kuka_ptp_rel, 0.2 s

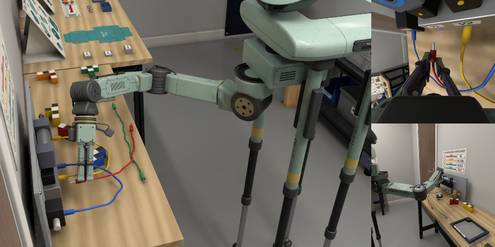R joints 51 85 -72 95 105 -76 44, 798 89 94, 18 59 -79, 5 -81 -59, 13. Torso joints 601. Base. Camera 860 1127 973, -28 -78 -57, -95 32 2

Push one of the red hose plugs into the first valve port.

PTP_REL {A1 -1.03, A2 -0.67, A3 -1.43, A4 -2.54, A5 -0.70, A6 1.52, A7 0.17}
GRIP(0.0)
